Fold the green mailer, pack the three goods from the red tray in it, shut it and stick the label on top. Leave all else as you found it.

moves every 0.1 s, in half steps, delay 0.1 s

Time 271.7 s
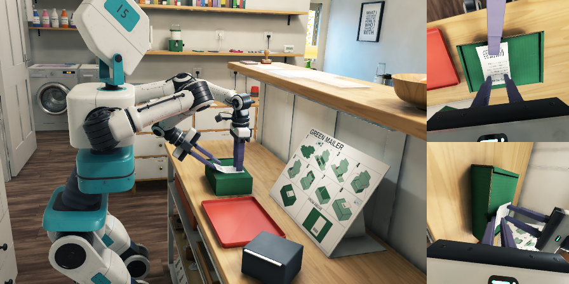C517 R507626586583556497556418512014e488548537 L526629591500600500480500598036e468554638

R472490494496502517500
R457486489494500528500 L500506500
R446468478495500529500e496456467 L497492499
R441454467495500525500e487438465 L489480498
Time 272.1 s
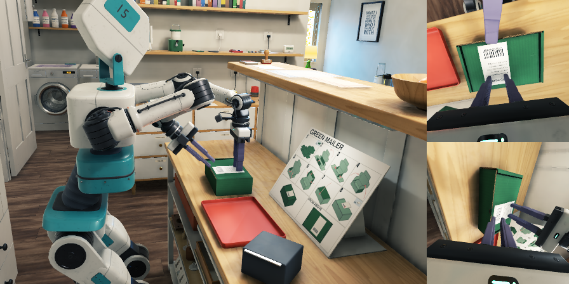C517 R499622585574567495567427514014e488546534 L526629591500600500480500598036e468554638

R456452450493500523500e498452442 L462480493500498500500
R477456434495500525500 L446494490
R495460422495502522500 L462518493
R504462414496502519500 L486526497
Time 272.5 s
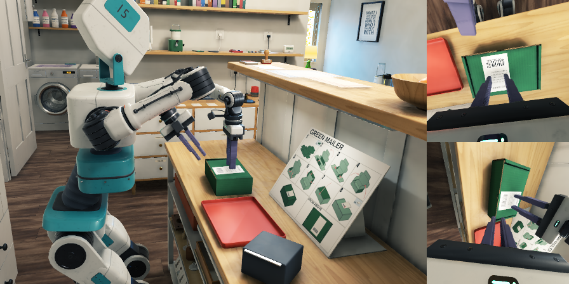C517 R491612573561579493579441517014e488536520 L518627589501600500479500598036e466550642

R508462412495500518500 L494504499
R509460414494500516500 L488478496
R509460414494502516500 L460480490
R507464422495502515500 L440496488
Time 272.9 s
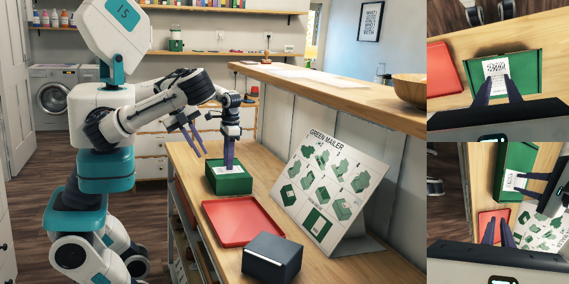C517 R492603554550586490586452519014e488534495 L515627588500600500479500598036e466550643

R503480453 L457518492
L485532498
R503500501498502501500 L497526502
hold
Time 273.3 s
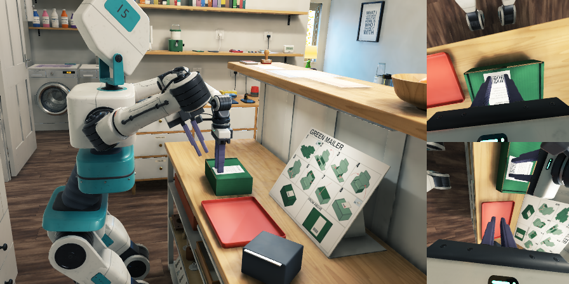C517 R493599545545589489588457519014e485535481 L508630587500600500479500598036e465549647

R502502499
hold
hold
R500500500500500500540 L499504503501500502534
R500500500500500500540 L498470511
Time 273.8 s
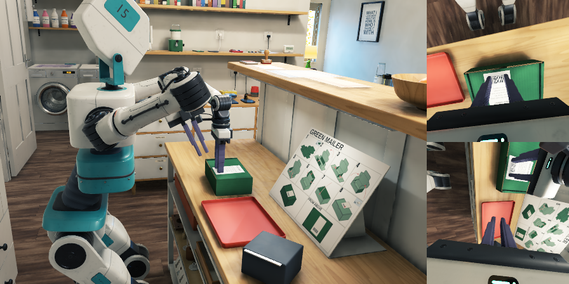C517 R493599545545589488589458518014e485536481 L508630587501600500479500598036e465549647

R501500502500500500540 L495432522
R500500500500500500540 L490422547
R500500500500500500540 L483440570
R501500502500500500533 L480454584
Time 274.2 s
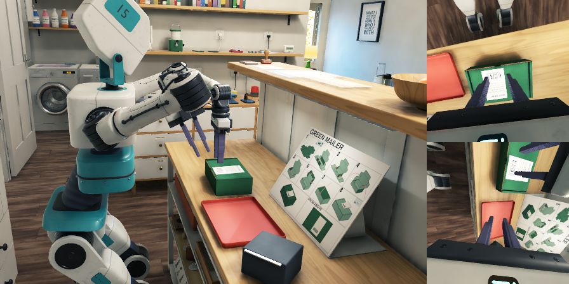C517 R493599545545589488589458518037e485536481 L507619592500600500479500598061e461543651

Re497492502 L481462588
L480464591
L479464589
L479466589
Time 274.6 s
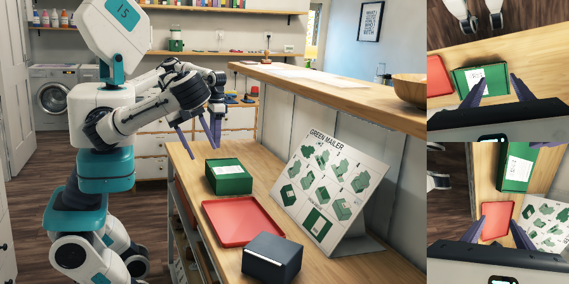C517 R493599546545589488589458518070e485535481 L502609612500600500479500598070e451540667

L480468584e449494547
L488480552e468494525
L496494517
L500502500501500502500
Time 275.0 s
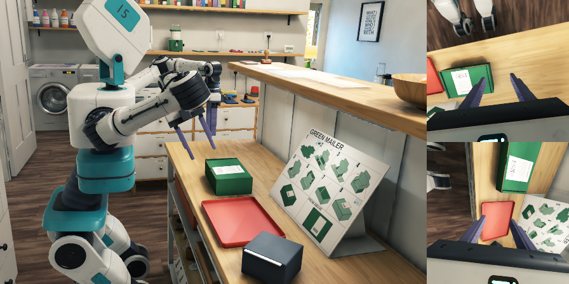C517 R493599546545589488589458519070e485535481 L498603628501600500479500598070e441539677

hold
L500500500
hold
hold
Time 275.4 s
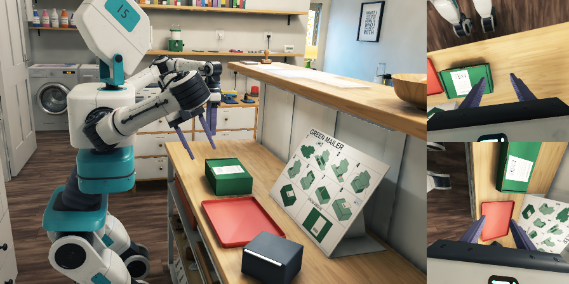C517 R493599546545589488589458518070e485535481 L498603628500600500479500598070e441539676

hold
hold
hold
hold
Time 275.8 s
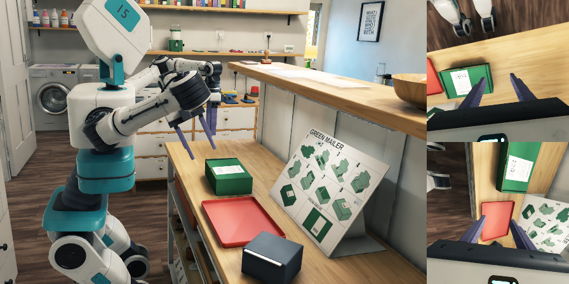C517 R493599545545589488589458518070e485535481 L498603628500600500479500598070e441539676

hold
hold
hold
hold
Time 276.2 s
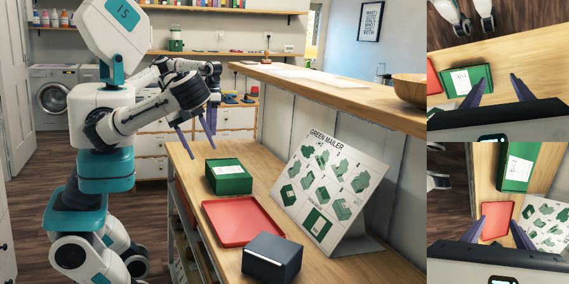C517 R493599545545589488589458518070e485535481 L498603628500600500479500598070e441539676

done
